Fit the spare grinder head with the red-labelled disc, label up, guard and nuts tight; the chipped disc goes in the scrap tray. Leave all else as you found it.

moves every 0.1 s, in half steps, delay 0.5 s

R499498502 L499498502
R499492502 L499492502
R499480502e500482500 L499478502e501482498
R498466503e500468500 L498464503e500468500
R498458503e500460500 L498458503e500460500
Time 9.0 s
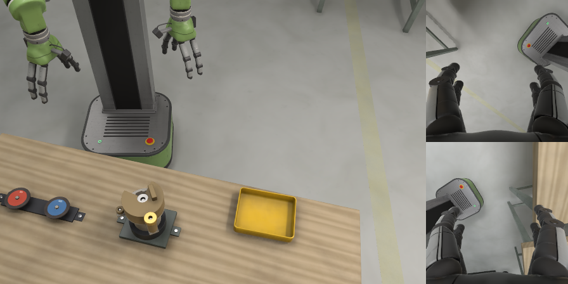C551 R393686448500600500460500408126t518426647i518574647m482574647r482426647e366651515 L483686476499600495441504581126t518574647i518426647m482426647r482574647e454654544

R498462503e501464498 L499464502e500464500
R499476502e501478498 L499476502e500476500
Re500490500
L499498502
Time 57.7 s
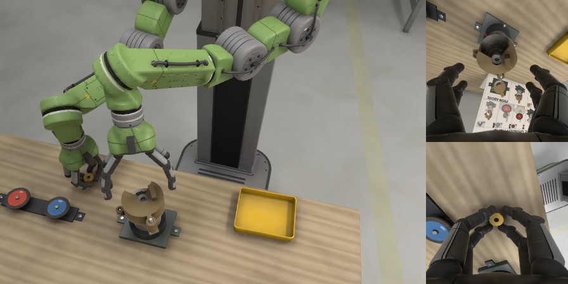C551 R424713383500600500562500579010t520491647i518516647m482509647r482483647e458658453 L469669351508593464598500521116t518566647i518434647m482434647r482566647e522634420

Ri500502500m500502500
Rt501498500r500498500
hold
Rt500495500i500498500m500506500r500501500 L503504502t500495500i500503500m500503500r500497500
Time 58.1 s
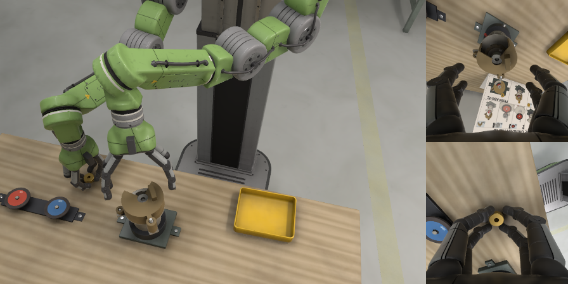C551 R424713383500600500562500579014t519489647i518518647m482511647r482482647e458658453 L469669351508593464598500521116t518566647i518434647m482434647r482566647e522634420

Rt499494500i500500499m500507500r500501500 L503514502i500504500m500504500r500496500
L502526501
Rt500497499i500501500 L502538501t500500501
Rt500499499 L503546500t500496501i500507501m500507501r500493501
L504548501t500499500i500501500m500501500r500499500
L503542502t500498500i500504500m500504500r500496500
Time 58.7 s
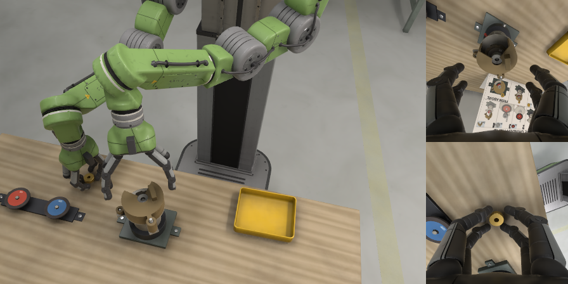C551 R424713383500600500562500579020t519484647i518519647m482515647r482480647e458658453 L469670351508593463598500521112t518563647i518436647m482436647r482564647e522635420

L503528502t500502499i500498499m500498499r500502499
L502516501
hold
hold
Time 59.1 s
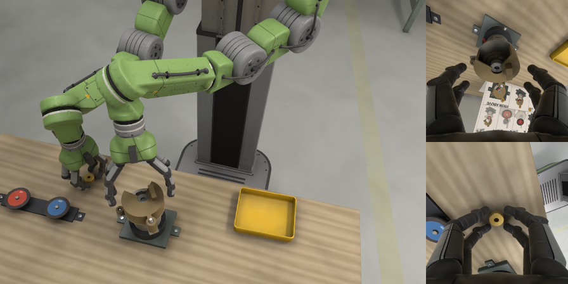C551 R424713383500600500562500579025t519480646i518520647m482520647r482480647e458658453 L469679351508593464598500521103t518560647i518441648m482441648r482559648e523639421

hold
hold
Lt500494500i500504500m500504500r500496500
Lt500488500i500510500m500510500r500490500
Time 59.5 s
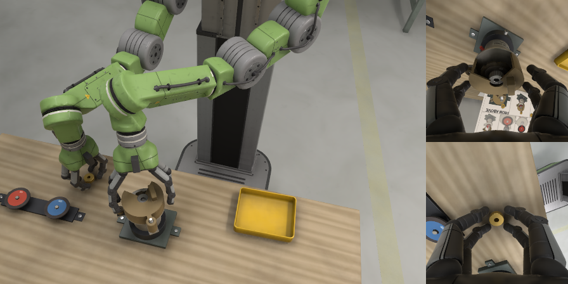C551 R424713383500600500562500579025t518480646i518520647m482520647r482480647e458658453 L469685351508593464598500521105t518561647i518440647m482440647r482560647e524642421

Lt500488500i500512500m500512500r500488500
Lt500492500i500512500m500512500r500488500
Lt500496500i500512500m500512500r500488500
Lt500497501i500515500m500515500r500485500
Lt500482499i500534495m500534495r500465495
Lt500467495i500551486m500551486r500447486
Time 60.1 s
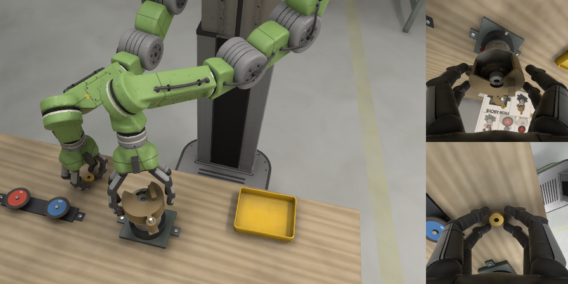C551 R424713383500600500562500579025t518480646i518520647m482520647r482480647e458658453 L469685351508593464598500521091t518553646i518446647m482446647r482554647e524642421

Lt500467495i500551486m500551486r500446485
hold
R503498502
hold
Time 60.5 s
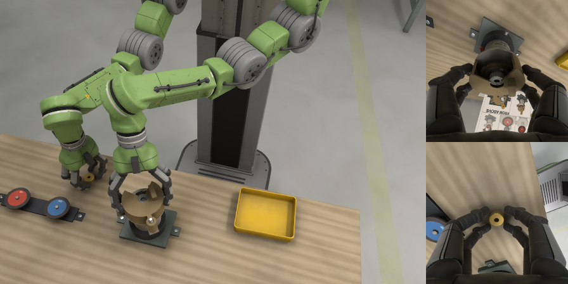C551 R424713383500600500562500579025t518480646i518520647m482520647r482480647e458658453 L469685351508593464598500521083t518550647i518451647m482451647r482550647e523642421

hold
Rt500496500i500504500m500505500r500495500 L503488502
Rt500490500i500510500m500510500r500490500 L503474502
Rr500490500 L504462501
L503456502
L503454502
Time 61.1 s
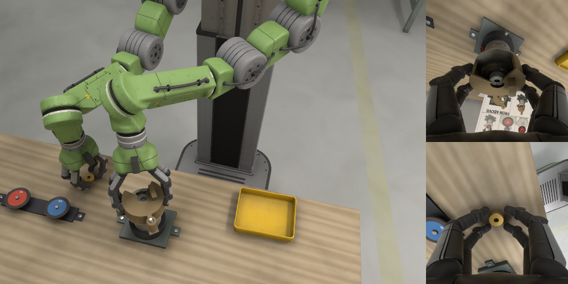C551 R424713384500600500562500579025t518480646i518520647m482520647r482480647e458658453 L469685351508593464598500520080t519549647i518452646m482452646r482549647e523641421

L503454502
L502456501
L504458501
L511458499499502502500
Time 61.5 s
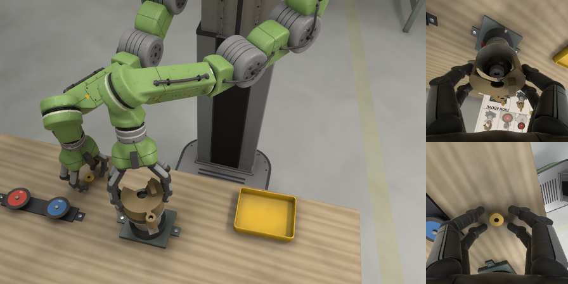C551 R424713383500600500562500579044t518470646i518530647m482529647r482470647e458658453 L469677351507593464598500520080t519549647i518452646m482452646r482549647e523639421

R502496501 L523464493499502504500
R503484502 L552476482500502513500
R504470501500502500500 L579488471501504521500e564526497
R512458497496512502500 L601496462500504526500e577534499
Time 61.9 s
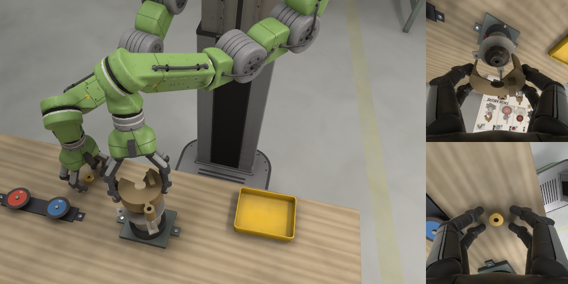C551 R424713384500600500562500579044t518470646i518530647m482530647r482470647e458658453 L469669351507593464598500520080t519549647i518452646m482452646r482549647e522635420

R521450493488526503500 L612496461500504526500e580532502
R536450487475552503500 L617498468501504518500
R549448480463576502500 L616498472499502512500
R556450478459586493500 L616502479498500503500
